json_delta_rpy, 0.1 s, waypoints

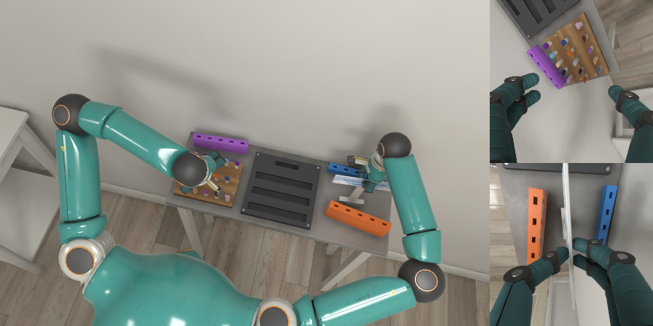R 545 -360 182, 10 1 -99, 98 19 11, 1, tips 0 -11 146, 12 8 147, -12 8 147. L 367 66 259, 40 10 -91, -83 46 -32, 83, tips 0 54 146, 12 -46 147, -12 -46 147. Base. Camera -31 -174 1198, 44 14 -89, 34 -94 2

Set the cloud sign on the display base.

{"right": {"position": {"x": -0.1, "y": 0.0, "z": -0.3}, "thumb": {"thumb_x": 0.0, "thumb_y": 9.9, "thumb_z": -5.0}, "index": {"index_x": 0.0, "index_y": -7.4, "index_z": -3.5}, "middle": {"middle_x": 0.0, "middle_y": -7.4, "middle_z": -3.6}}, "left": {"position": {"x": 21.6, "y": 4.8, "z": -17.8}, "rotation": {"roll": -1.8, "pitch": 0.6, "yaw": 3.0}, "grip": 0.52, "thumb": {"thumb_x": 0.0, "thumb_y": -8.6, "thumb_z": 0.0}, "index": {"index_x": 0.0, "index_y": 11.5, "index_z": 0.0}, "middle": {"middle_x": 0.0, "middle_y": 11.5, "middle_z": 0.0}}, "base": {"forward": 0.3, "left": -0.1, "turn_left": 0.0}}
